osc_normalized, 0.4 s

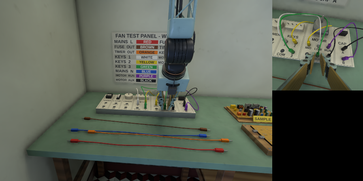R 262 -693 68, 0 -50 -87, -100 0 0, 21. Base. Camera 361 2 416, 8 -93 -36, -100 -8 1

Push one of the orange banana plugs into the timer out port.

[0.003, 0.036, 0.075, 0.000, 0.000, 0.000, 0.77, 0.000, 0.000, 0.000]
